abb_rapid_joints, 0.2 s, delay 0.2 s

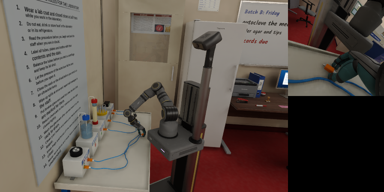R joints -73 -61 -125 116 134 -82 50, 156 -209 14, -21 -3 -98, -42 91 6, 21, tips 13 23 105, 20 56 105, 5 56 105. Torso joints 517. Base. Camera 804 912 813, -47 -82 -34, -87 48 5
MoveAbsJ [-72.9,-61.4,-124.6,116.4,134.4,-82.2,50.4], vmax, fine, tool0;
g_MoveTo 20.8;
Set_thumb [12.9,22.8,104.5];
Set_index [19.9,56.0,105.3];
Set_middle [4.9,56.3,105.5];
Set_torso [516.8];
Set_base [0.0,0.0,0.0];

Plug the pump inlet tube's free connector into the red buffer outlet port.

MoveAbsJ [-72.9,-61.6,-124.8,116.3,134.1,-82.0,50.4], vmax, fine, tool0;
g_MoveTo 10.6;
Set_thumb [12.9,27.8,104.5];
Set_index [19.9,51.0,105.3];
Set_middle [4.9,51.2,105.4];
